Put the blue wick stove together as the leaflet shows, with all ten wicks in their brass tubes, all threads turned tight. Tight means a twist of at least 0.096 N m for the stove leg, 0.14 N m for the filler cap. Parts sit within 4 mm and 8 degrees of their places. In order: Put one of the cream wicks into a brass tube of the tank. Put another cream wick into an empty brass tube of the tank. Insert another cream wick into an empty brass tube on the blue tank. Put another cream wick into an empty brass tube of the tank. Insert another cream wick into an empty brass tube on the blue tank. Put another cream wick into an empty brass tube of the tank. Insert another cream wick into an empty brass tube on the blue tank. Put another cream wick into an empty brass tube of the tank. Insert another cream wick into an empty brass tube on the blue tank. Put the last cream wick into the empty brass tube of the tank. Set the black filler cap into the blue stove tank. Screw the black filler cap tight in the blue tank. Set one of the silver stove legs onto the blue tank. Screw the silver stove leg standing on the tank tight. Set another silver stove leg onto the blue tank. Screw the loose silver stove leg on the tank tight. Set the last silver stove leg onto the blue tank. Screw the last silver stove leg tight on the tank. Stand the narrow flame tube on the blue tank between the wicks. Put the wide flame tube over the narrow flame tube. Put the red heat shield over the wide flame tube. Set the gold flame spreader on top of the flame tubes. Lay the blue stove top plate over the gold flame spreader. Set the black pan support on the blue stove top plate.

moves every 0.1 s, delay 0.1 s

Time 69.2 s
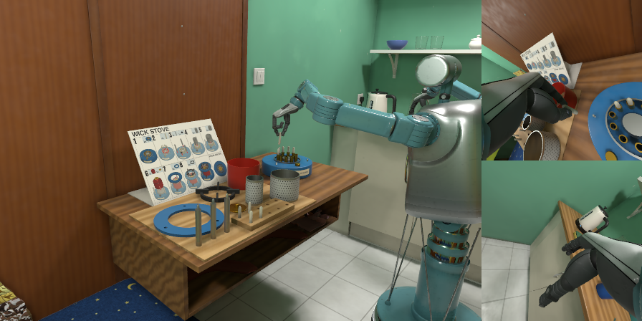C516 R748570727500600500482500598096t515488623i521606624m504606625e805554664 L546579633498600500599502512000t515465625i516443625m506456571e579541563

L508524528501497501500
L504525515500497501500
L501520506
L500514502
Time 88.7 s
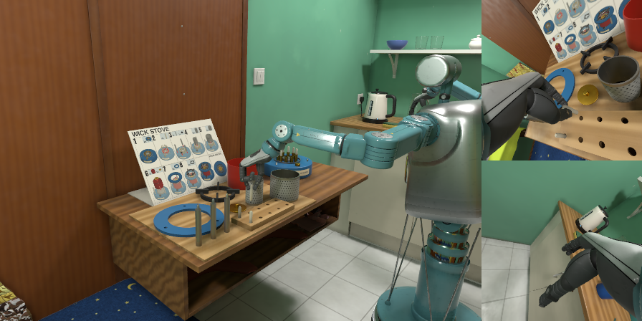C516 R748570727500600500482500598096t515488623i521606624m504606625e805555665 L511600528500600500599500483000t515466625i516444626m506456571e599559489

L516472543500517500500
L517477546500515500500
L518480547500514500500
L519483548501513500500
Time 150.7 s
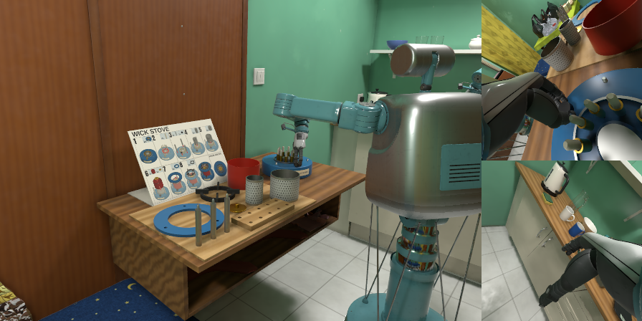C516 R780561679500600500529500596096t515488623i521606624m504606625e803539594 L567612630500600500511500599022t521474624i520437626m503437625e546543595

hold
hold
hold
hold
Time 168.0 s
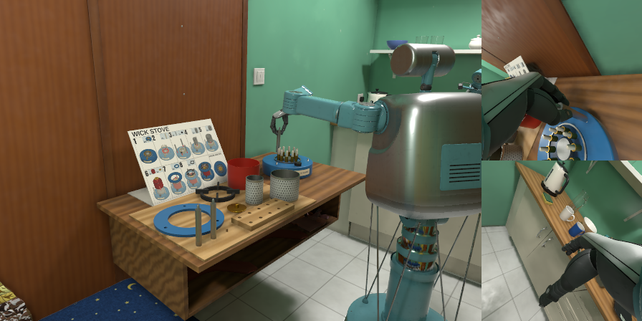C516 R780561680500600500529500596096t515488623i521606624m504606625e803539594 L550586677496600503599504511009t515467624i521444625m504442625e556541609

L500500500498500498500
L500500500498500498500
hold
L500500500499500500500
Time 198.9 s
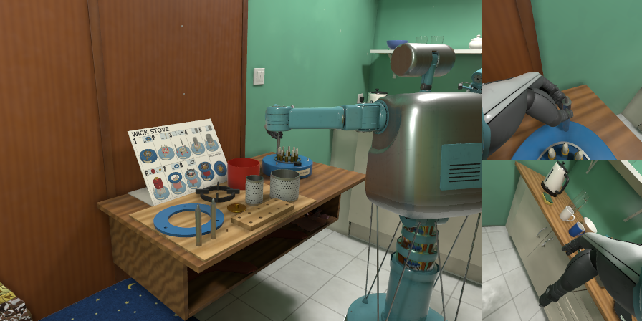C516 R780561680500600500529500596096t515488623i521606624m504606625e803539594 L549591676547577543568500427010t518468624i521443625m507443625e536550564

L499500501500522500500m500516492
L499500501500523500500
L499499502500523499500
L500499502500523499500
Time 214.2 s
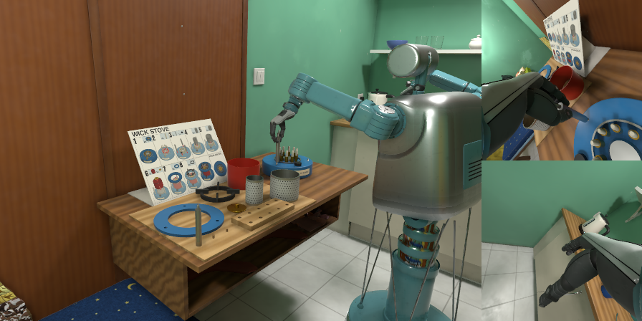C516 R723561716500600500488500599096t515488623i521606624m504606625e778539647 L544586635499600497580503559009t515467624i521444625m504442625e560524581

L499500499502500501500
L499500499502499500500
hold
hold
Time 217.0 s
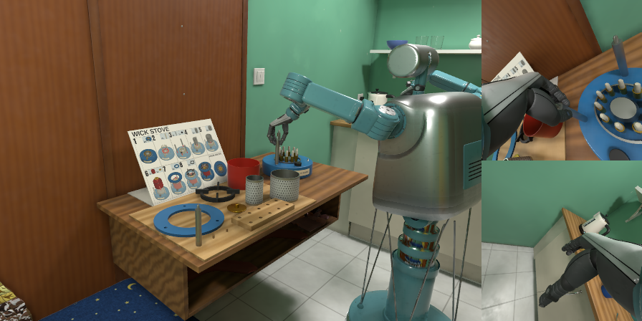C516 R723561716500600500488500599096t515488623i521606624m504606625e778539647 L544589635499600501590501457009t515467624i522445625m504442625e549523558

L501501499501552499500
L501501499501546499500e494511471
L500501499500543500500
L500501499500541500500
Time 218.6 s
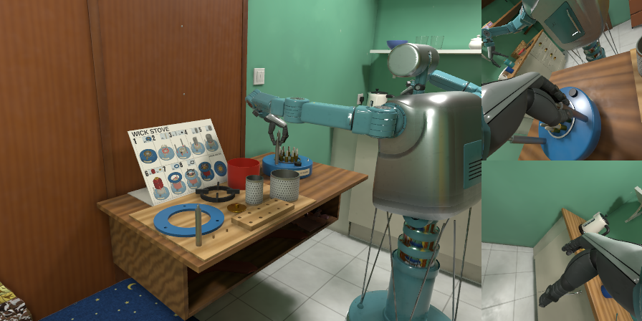C516 R723561716500600500488500599096t515488623i521606624m504606625e778539647 L544589633503600500400503504011t517469624i522444626m504441625e553544577

Lt499502500i500498500m500497500
Lt499504500i500495500m500495500
Lt499510500i500485499m500490500
Lt499508500i500487500m500491500
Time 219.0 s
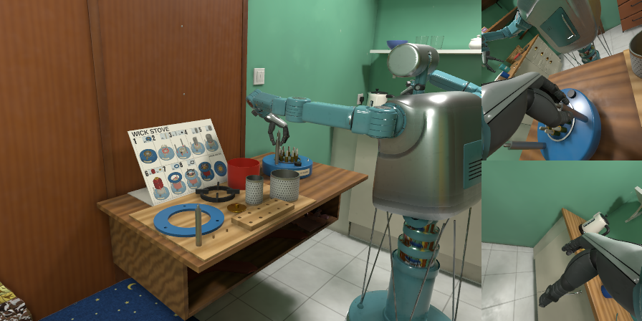C516 R723561716500600500488500599096t515488623i521606624m504606625e778539647 L544589633502600499400502507019t516472624i522440626m504437625e556544581

Lt499504500i499492500
Lt500499500
L500500500500492501500t500499500
L500501500500480502500
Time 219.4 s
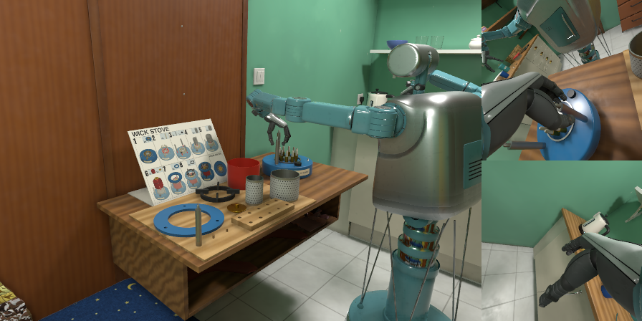C516 R723561716500600500488500599096t515488623i521606624m504606625e778539647 L544589633501600499400502506034t515478624i521429625m504429625e556544581

L500501500499464504500
L501500501499452504500e474496442
L502499502499445504500
L502499502498444504500
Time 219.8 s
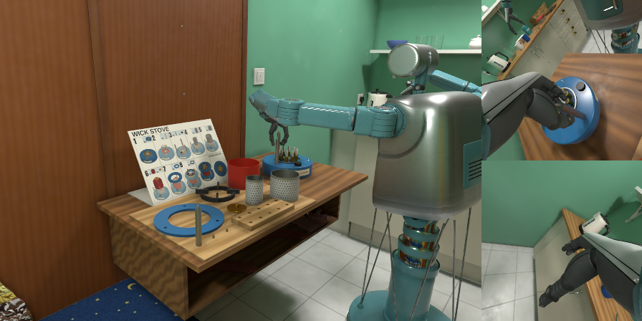C516 R723561716500600500488500599096t515488623i521606624m504606625e778539647 L544590634496600496412495452033t515477624i521429625m504429625e546544564

L501499502497446503500e493487462
L500500503497448502500
L500500503497449501500
L499500503497449500500
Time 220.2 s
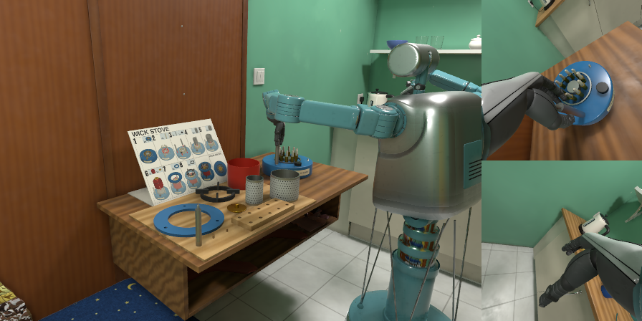C516 R723561716500600500488500599096t515488623i521606624m504606625e778538647 L545590634497599488472488405033t515477624i521429625m504429625e543539547

L498500502496448500500e503482501
L498500502496446499500
L497500501496444498500
L497500501496444497500e507486523
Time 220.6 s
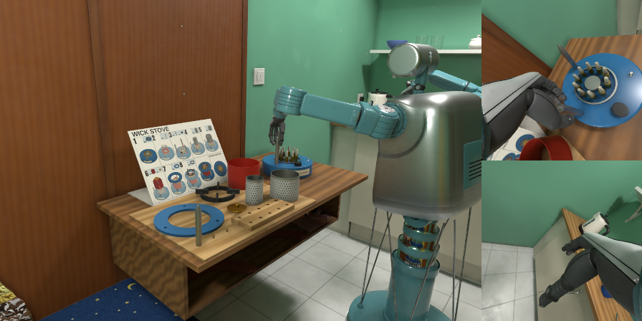C516 R723561716500600500488500599096t515488623i521606624m504606625e778539647 L545590635509598485546482413033t515477624i521429625m504429625e544532547

L497500500497444496500
L497500499498444496500e509491526
L497501498498444496500
L497500497499444495500e509495525
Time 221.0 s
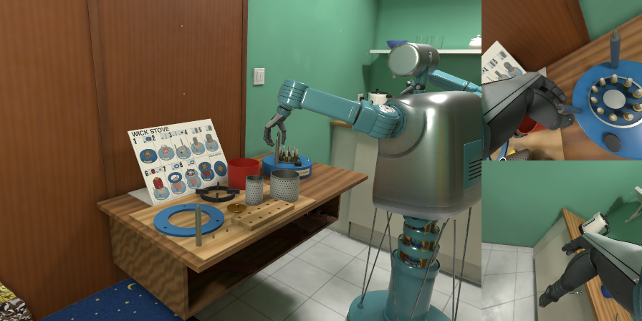C516 R723561716500600500488500599096t515488623i521606624m504606625e778538647 L544590635524597494594475475033t515477624i521429625m504429625e547528557

L499501497500444495500
L499500497501444496500
L500500496502444496500t500496500i500505500m500505500e505503514
L501500496503445496500e504501509
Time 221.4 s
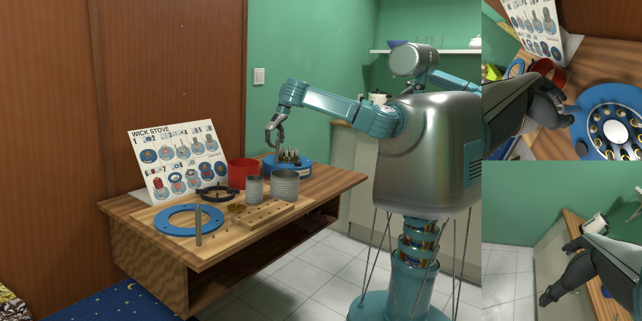C516 R723561716500600500488500599096t515488623i521606624m504606625e778538647 L543590634527595517580468551033t515477624i521429625m504429625e550527566

L502500497503450497500t500496500i500505500m500505500
L502500498503460498500t500496500i500505500m500505500
L502500498502474499500i500505500m500505500
L500500499501488500500t500497500i500506500m500505500
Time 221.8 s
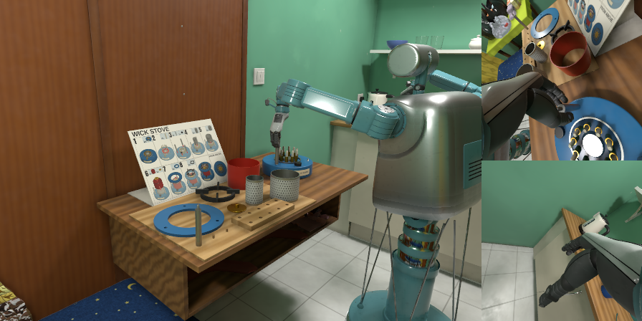C516 R723561716500600500488500599096t515488623i521606624m504606625e778539647 L543590634513593535531463587021t515472624i521436626m504436625e551528569

Lt500496500i500506500m500505500
L500501500i500506500m500505500
Lt499500500i500502499m501500500
Lt500495498i500504498m501501499
Lt501489497i500507497m500502498
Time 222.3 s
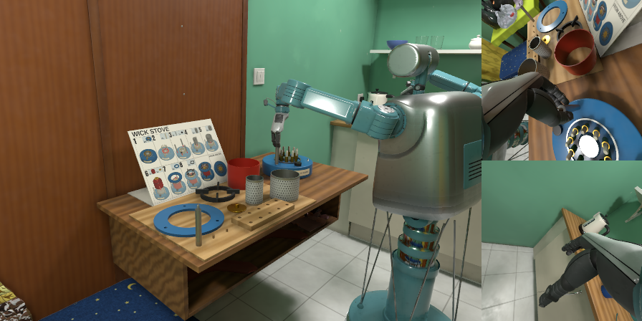C516 R723561716500600500488500599096t515488623i521606624m504606625e778539647 L543590633510593536526463589016t515471625i521441626m504440626e551528569

Lt501486496i499509497m500504498
L500500501500501500500
L499500501500510500500t501492498i499506498
L499500501500523500500
L498500502501538500500e497496492
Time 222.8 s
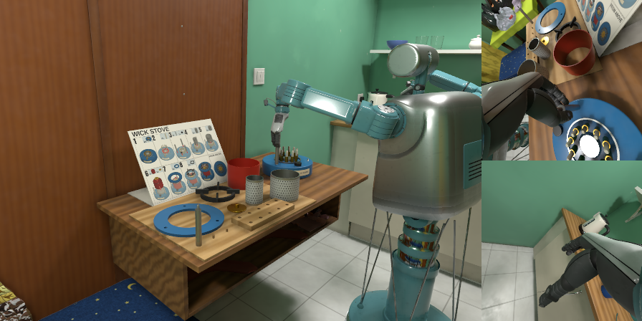C516 R723561716500600500488500599096t515488623i521606624m504606625e778539647 L543590634513593535531463587014t516469624i521441625m504440625e551529569

L497500504501549500500t500492498m500503499
L498500504500555500500
L499500505500556500500
L500500505500557500500e495501488
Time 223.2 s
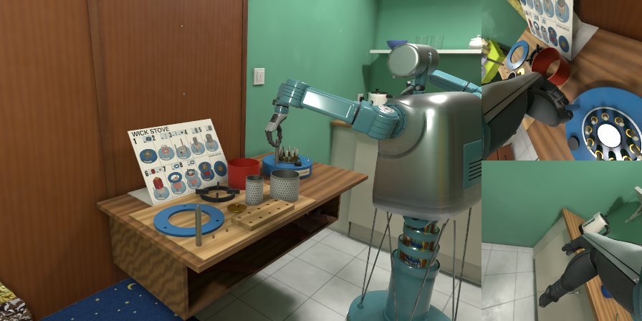C516 R723561716500600500488500599096t515488623i521606624m504606625e778539647 L543590634531593520578463550014t516469624i521441625m504440625e549528565

L501500505500557499500e496500488
L501500504500556499500
L502500504501556500500
L503500503501557500500
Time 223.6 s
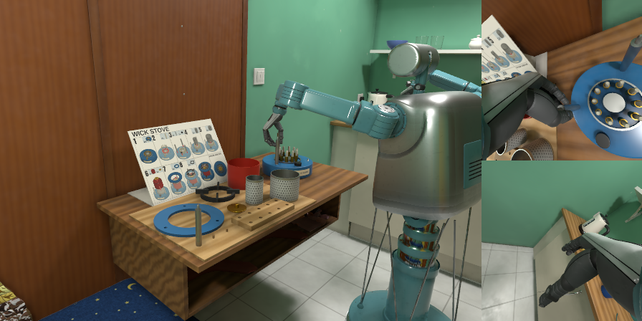C516 R723561716500600500488500599096t515488623i521606624m504606625e778538647 L543590635536593490589462476014t516469624i521441625m504440625e548529560

L504500502500557500500e497506495
L504500502500557499500
L504500501500557499500
L504500500500556500500
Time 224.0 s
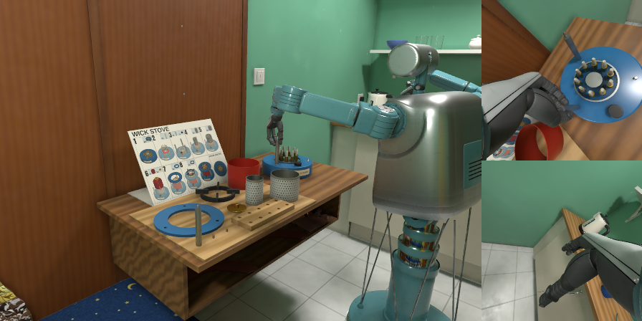C516 R723561716500600500488500599096t515488623i521606624m504606625e778539647 L544590635517593467542463417014t516470624i521442625m504441625e546533558

L504500499500556500500t499491498e501507507
L504500498499557500500t498490497i500506498m501503499e503505510
L503500497499557500500t498488497i500507498m501504499e503507512
L502500497500557500500t498488496m501504498
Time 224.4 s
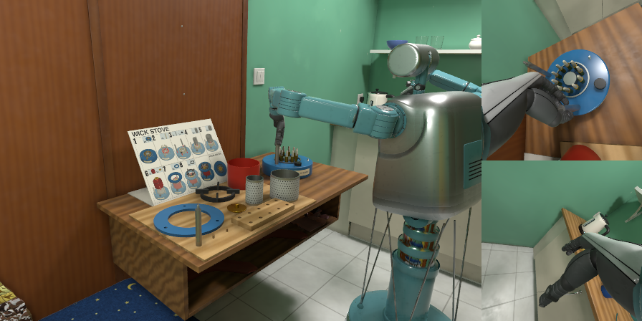C516 R723561716500600500488500599096t515488623i521606624m504606625e778539647 L545590635487593465468463413014t516470624i521442625m504441625e546536561

L502500496499557500500
L501500496499557500500e506503515
L500500496499557501500m500505498e507498514
L499500496499557501500
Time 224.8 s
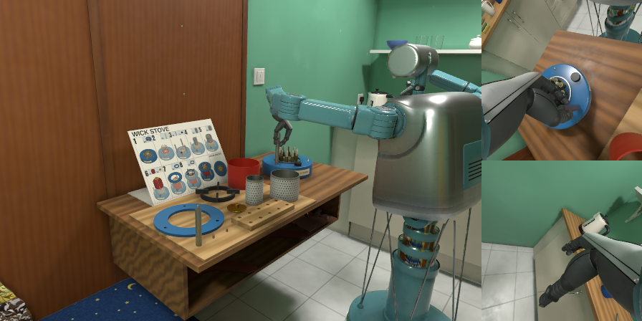C516 R723561716500600500488500599096t515488623i521606624m504606625e778539647 L545590634466593486414463465013t516469624i522442625m504440625e548539566

L499500496499557501500
L498500497499557501500
L497500497499557501500e504496507
L496500498500557501500
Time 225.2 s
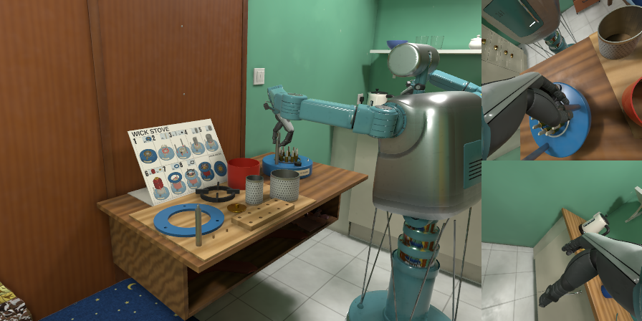C516 R723561716500600500488500599096t515488623i521606624m504606625e778538647 L544590633467593517416463540013t516469624i522442625m504440625e550540570

L496500499500556501500t498491498i499506498m500504499
L497500500500547501500t499497499i500502499m500502499
L498500500499535501500t500501500i500499500m500499500
L499500501500520501500t500501500i500499500
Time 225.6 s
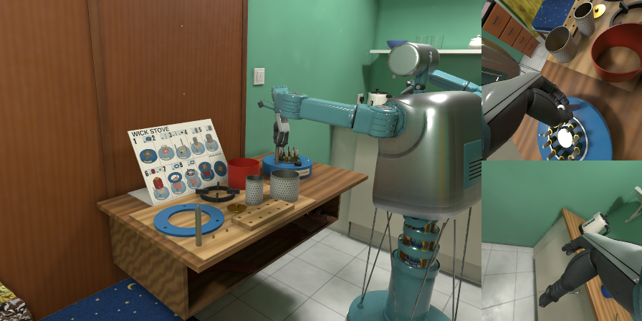C516 R723561716500600500488500599096t515488623i521606624m504606625e778538647 L544590633488593536468463587014t516469624i521442625m504440625e550539570

Lt500502500i500498500m500497500
L500500500500501501500t500502500i500498500m500497500
Lt500505500i500494500m500493500
Lt499507500i500488499m500492500
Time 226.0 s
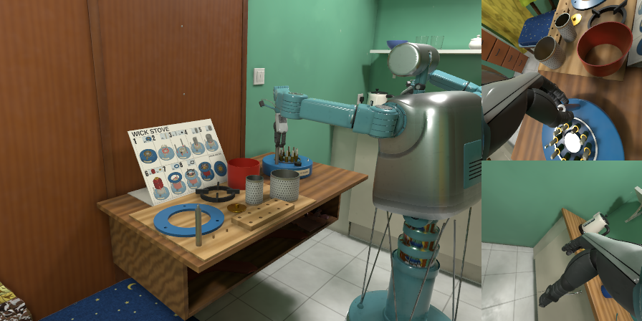C516 R723561716500600500488500599096t515488623i521606624m504606625e778538647 L544590633494593537484462591019t517472624i522439626m504438625e550539570

Lt499504500i500490499
Li500495500
L500500500500498500500
L500500500500489500500m500499500e500498501
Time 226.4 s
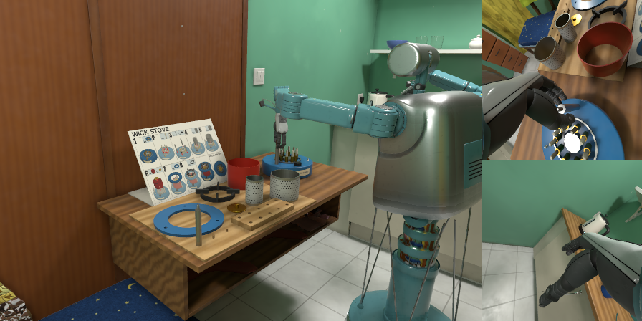C516 R723561716500600500488500599096t515488623i521606624m504606625e778538647 L544590633494593537484463591033t516477624i522428625m504430625e550539570

L502500500500477500500
L503500501500463500500
L504499502500451500500e501500501
L504500502500444500500e500500499
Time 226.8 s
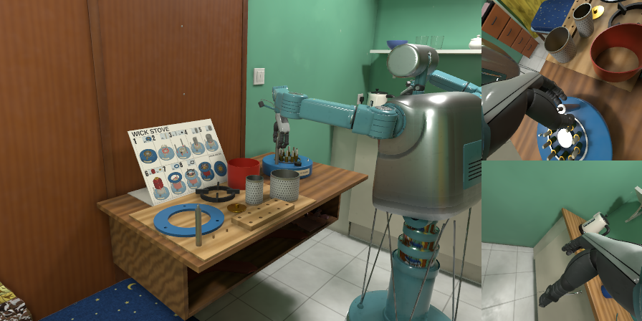C516 R723561716500600500488500599096t515488623i521606624m504606625e778539647 L544590634482593533456462581033t516477624i522429625m504429625e550539571

L503500503500442500500e498502497
L502501503500442500500
L501500504500443500500e496499492
L501499504500443500500e496496489
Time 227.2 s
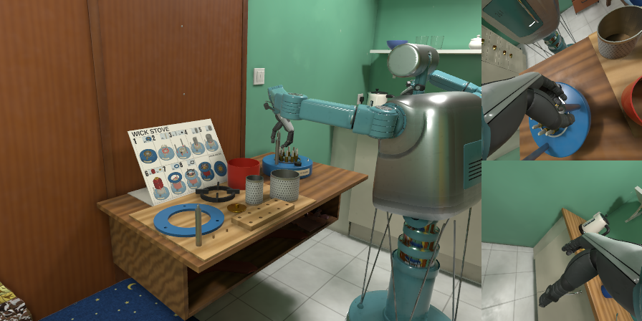C516 R723561716500600500488500599096t515488623i521606624m504606625e778539647 L545590634463593509410462522033t516477624i522429625m504429625e549540570

L500500504500443499500e495498488
L499501503500443499500e495496486
L498501504500442500500
L498499503500442500500
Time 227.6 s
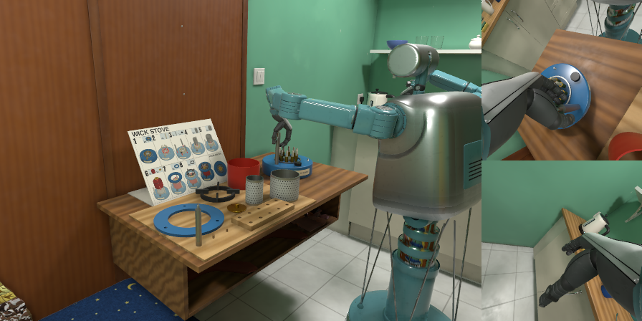C516 R723561716500600500488500599096t515488623i521606624m504606625e778539647 L545590634469593479423462448033t516477624i522429625m504429625e547538565

L497500502500443500500
L496500502500443500500e497492489
L496500502501443500500e498490491
L496500501501442500500e500488494
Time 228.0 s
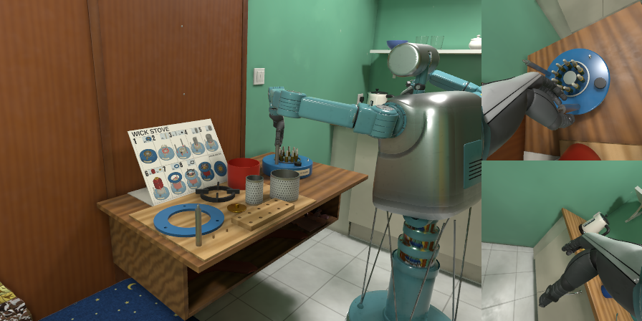C516 R723561716500600500488500599096t515488623i521606624m504606625e778539647 L544590635495592462488462408033t516477624i522429625m504429625e546536560

L496499500500442500500
L496499498500442500500
L497501498500443500500
L497501498500443500500e503493504
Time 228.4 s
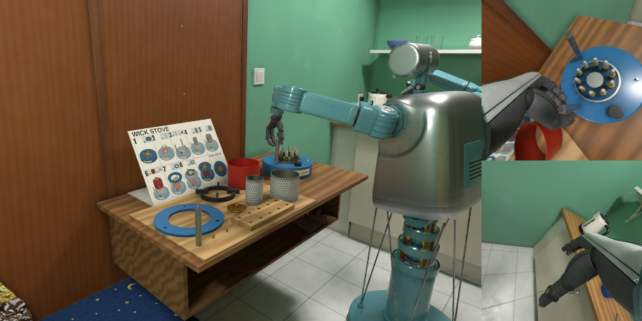C516 R723561716500600500488500599096t515488623i521606624m504606625e778538647 L544590635525593471561462430033t516477624i522429625m504429625e546532558

L498500497500442500500
L498499496500442500500e505493509
L499499496500443501500e506493511
L500500496500443501500e506496513
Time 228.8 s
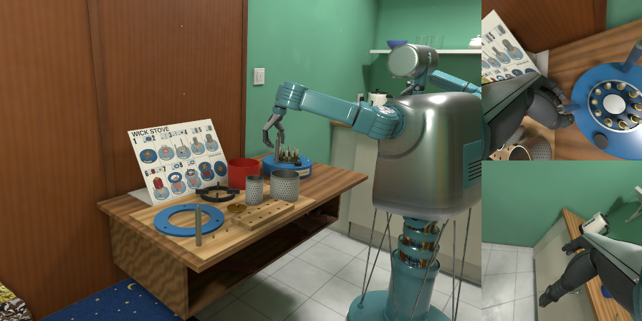C516 R723561716500600500488500599096t515488623i521606624m504606625e778539647 L543590635538592499592462499033t516477624i522429625m504429625e548529561

L501501496500442500500t499499500i499502500m500502500e505500513
L502501496500442500500t499496500i499505500m500505500e505500511
L503500496500444500500e505500512
L503499498500453500500t500496500i500505500m500505500e505499511
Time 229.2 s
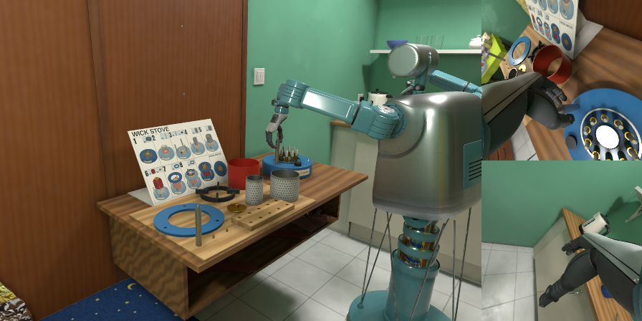C516 R723561716500600500488500599096t515488623i521606624m504606625e778539647 L543590634525593528562462568030t515476624i521431625m504431625e550528566

L502500499500465500500t500497500i500505500m500505500
L501500500500481500500t500497500i500505500m500505500
Lt500496500i500505500m500505500
L500500500500499500500t500496500i500505500m500505500
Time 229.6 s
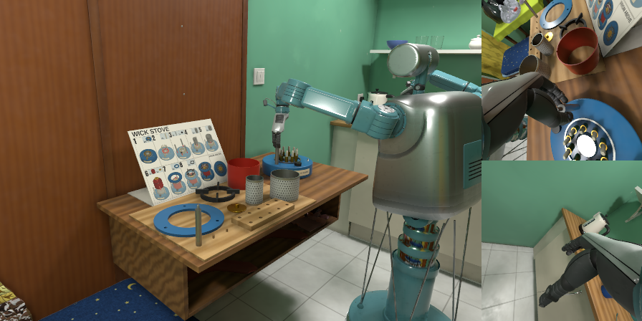C516 R723561716500600500488500599096t515488623i521606624m504606625e778539647 L543590634508593537520462591019t515471624i521437625m504437625e551528569

Lt500496500i500501500m500505500
Lt500498499i500502499m500501499
Lt501493498i500505498m500502498
Lt501491497i500507498
Li500506498m501503499
L499500500500505500500m501504499
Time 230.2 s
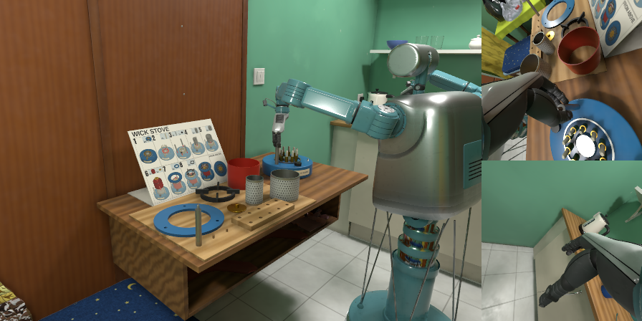C516 R723561716500600500488500599096t515488623i521606624m504606625e778539647 L543590634508593537519462591014t515469624i521440625m504440625e551528569

L498500500500516500500
L497500501500530500500t500491498
L497500503500544500500i499506498
L497500504501553500500t500490497e495499489
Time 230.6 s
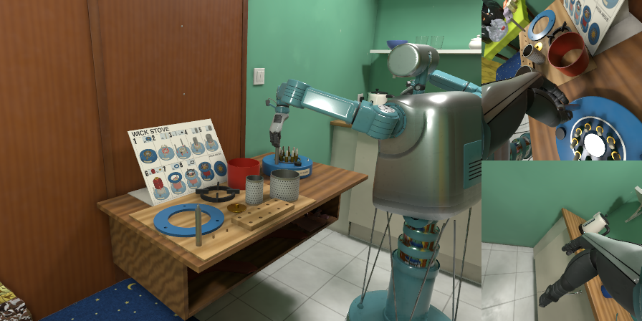C516 R723561716500600500488500599096t515488623i521606624m504606625e778539647 L543590634519593532546463581014t516469624i521440625m504440625e551528568

L497500504501556500500t500489497i499507498m500504498e495498487
L498500505500557500500m500505498e495500486
L499500505500557500500t501488497i500508498e495502488
L500500505501556500500e494505487
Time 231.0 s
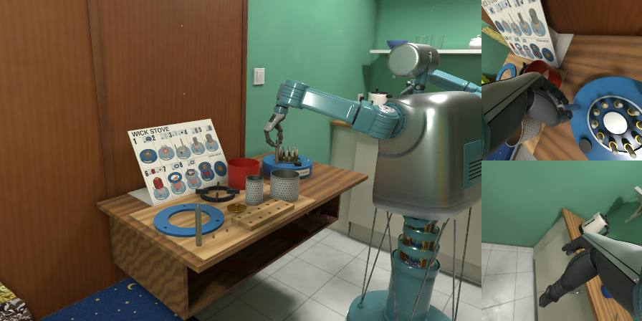C516 R723561716500600500488500599096t515488623i521606624m504606625e778539647 L543590634536593508590463521014t515469624i521441625m504440625e549528564

L501500505501556499500e495504489
L502500504500557499500
L503500504500557500500
L504500503500556500500
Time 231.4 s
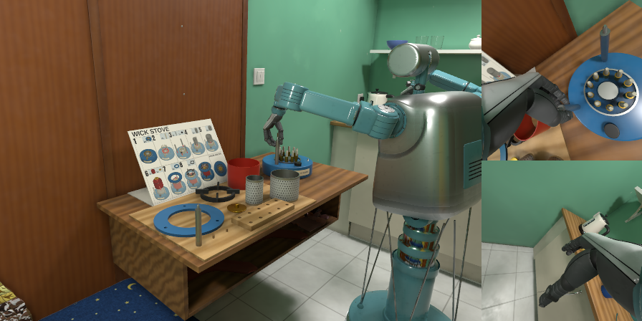C516 R723561716500600500488500599096t515488623i521606624m504606625e778539647 L544590635531593478576462448013t515469624i522441625m504441625e547530559

L504500502500556499500e498508499
L505500501500557499500e499507502
L505500500500557499500e500508505
L505500499500557500500e501508508
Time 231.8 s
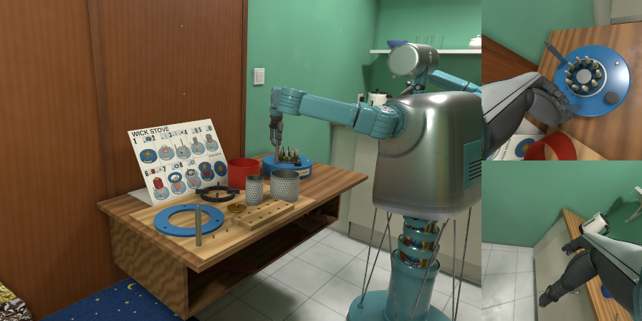C516 R723561716500600500488500599096t515488623i521606624m504606625e778539647 L544590635505593463513463408013t516469624i522441625m504441625e546534558

L504500499500557500500
L504500498499557500500
L503500497499557500500
L502500496499557500500t499487496e505503514
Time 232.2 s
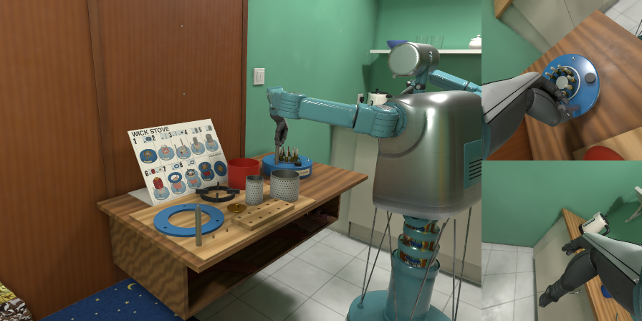C516 R723561716500600500488500599096t515488623i521606624m504606625e778538647 L545590635476593471441463428013t516469624i522441625m504441625e547538562

L502500496500557500500e505501514
L501500496500557500500e505502513
L500500496499557500500e506501512
L499500496499557501500
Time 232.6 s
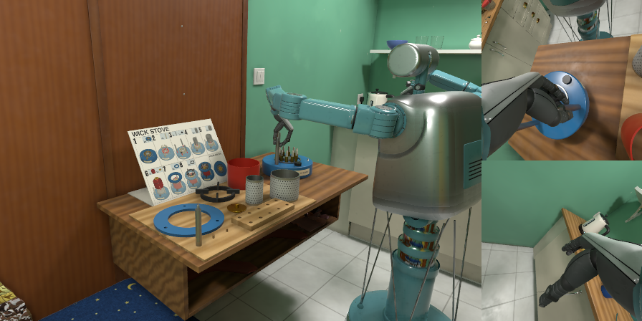C516 R723561716500600500488500599096t515488623i521606624m504606625e778539647 L545590634463593499407463495013t516469624i522441625m504441625e548539567

L498500496500557501500
L497500497500557501500
L496500498500557501500e502496503
L496500498500551501500t499493498i499504499m500502499e501493501
